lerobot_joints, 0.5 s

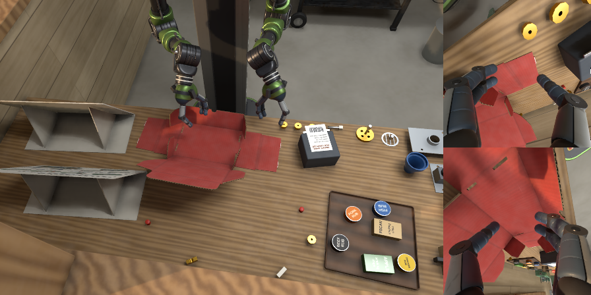R joints -29 -9 126 -30 -78 -115, 461 -54 103, 26 27 -93, -83 55 -8, 59, tips 0 -39 145, 12 37 146, -12 37 146. L joints -12 -21 131 -42 -72 -109, 438 230 88, 39 1 -92, 55 80 24, 66, tips 0 42 145, 12 -41 146, -12 -41 146. Torso joints 677. Base. Camera 1144 141 1057, -50 -8 -86, -8 100 -4
{"right_j1.pos": -29.0, "right_j2.pos": -8.9, "right_j3.pos": 126.1, "right_j4.pos": -29.8, "right_j5.pos": -78.1, "right_j6.pos": -115.0, "right_grip.pos": 47, "right_thumb_x.pos": 0.0, "right_thumb_y.pos": -38.7, "right_thumb_z.pos": 145.5, "right_index_x.pos": 11.5, "right_index_y.pos": 37.0, "right_index_z.pos": 146.3, "right_middle_x.pos": -11.5, "right_middle_y.pos": 37.1, "right_middle_z.pos": 146.1, "left_j1.pos": -11.9, "left_j2.pos": -20.9, "left_j3.pos": 130.9, "left_j4.pos": -42.5, "left_j5.pos": -71.9, "left_j6.pos": -108.9, "left_grip.pos": 52, "left_thumb_x.pos": 0.0, "left_thumb_y.pos": 42.5, "left_thumb_z.pos": 145.4, "left_index_x.pos": 11.5, "left_index_y.pos": -40.6, "left_index_z.pos": 146.5, "left_middle_x.pos": -11.5, "left_middle_y.pos": -40.7, "left_middle_z.pos": 146.1, "t1.pos": 677.1, "forward.pos": 0.0, "left.pos": 0.0, "turn_left.pos": 0.0}

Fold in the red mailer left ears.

{"right_j1.pos": -39.6, "right_j2.pos": -15.4, "right_j3.pos": 132.2, "right_j4.pos": -34.6, "right_j5.pos": -71.6, "right_j6.pos": -135.8, "right_grip.pos": 47, "right_thumb_x.pos": 0.0, "right_thumb_y.pos": -38.5, "right_thumb_z.pos": 145.1, "right_index_x.pos": 11.5, "right_index_y.pos": 37.4, "right_index_z.pos": 146.3, "right_middle_x.pos": -11.5, "right_middle_y.pos": 37.4, "right_middle_z.pos": 146.2, "left_j1.pos": -27.9, "left_j2.pos": -29.7, "left_j3.pos": 122.1, "left_j4.pos": -92.3, "left_j5.pos": -61.7, "left_j6.pos": -83.6, "left_grip.pos": 52, "left_thumb_x.pos": 0.0, "left_thumb_y.pos": 42.9, "left_thumb_z.pos": 145.3, "left_index_x.pos": 11.5, "left_index_y.pos": -40.8, "left_index_z.pos": 146.5, "left_middle_x.pos": -11.5, "left_middle_y.pos": -40.1, "left_middle_z.pos": 146.1, "t1.pos": 677.1, "forward.pos": 0.0, "left.pos": 0.1, "turn_left.pos": 0.0}
